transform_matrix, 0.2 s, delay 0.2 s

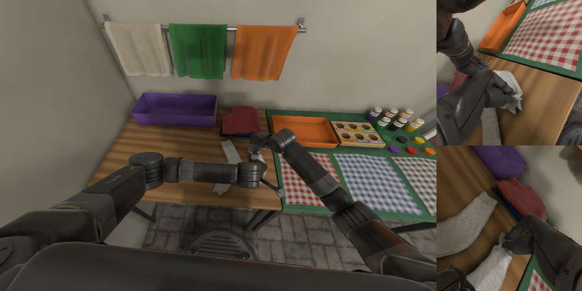R 516 -131 812, 0 1 -100, 92 38 0, 0, tips 17 38 126, 22 52 126, 7 50 127, -13 47 121, -28 49 109. L 368 -131 811, 0 0 -100, -86 51 0, 0, tips 14 -40 126, 23 -51 126, 1 -50 126, -13 -47 122, -28 -49 109. Base. Head 5 52. Camera 74 5 1419, 60 5 -80, 9 -100 0
right matrix: -0.380 0.925 -0.004 0.516 0.925 0.380 0.009 -0.131 0.009 0.000 -1.000 0.812; gripper: 0.000; thumb: 0.017 0.038 0.126; index: 0.022 0.052 0.126; middle: 0.007 0.050 0.127; ring: -0.013 0.047 0.121; little: -0.028 0.049 0.109
left matrix: -0.505 -0.863 0.000 0.368 -0.863 0.505 -0.001 -0.131 0.001 -0.001 -1.000 0.811; gripper: 0.000; thumb: 0.014 -0.040 0.126; index: 0.023 -0.051 0.126; middle: 0.001 -0.050 0.126; ring: -0.013 -0.047 0.122; little: -0.028 -0.049 0.109
base: 0.000 0.000 0.000
head: 0.087 0.906

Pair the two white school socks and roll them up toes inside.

right matrix: -0.380 0.925 -0.004 0.515 0.925 0.381 0.008 -0.125 0.009 0.000 -1.000 0.843; thumb: 0.020 0.079 0.105; index: 0.019 0.030 0.116; middle: 0.005 0.037 0.120; ring: -0.013 0.048 0.121; little: -0.027 0.049 0.109
left matrix: -0.505 -0.863 0.000 0.368 -0.863 0.505 -0.001 -0.126 0.001 0.000 -1.000 0.843; thumb: 0.020 -0.082 0.105; index: 0.018 -0.029 0.115; middle: 0.005 -0.039 0.120
